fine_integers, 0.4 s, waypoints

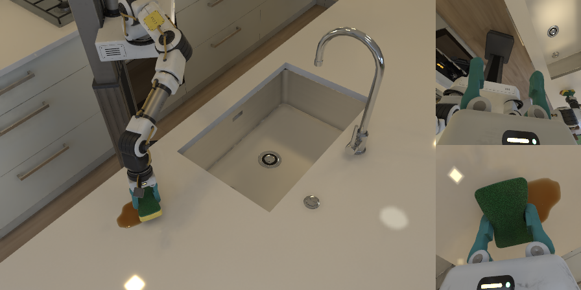R 66 -747 966, 1 -25 -97, -95 -31 7, 46. L 463 -37 1357, 0 0 -100, 0 -100 0, 72. Camera 276 -1438 1913, 1 68 -73, 100 -7 -5
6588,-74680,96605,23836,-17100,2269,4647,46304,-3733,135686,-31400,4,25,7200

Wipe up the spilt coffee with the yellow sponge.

6515,-74637,95752,23815,-17105,2248,4507,46324,-3739,135671,-31408,6,10,7200
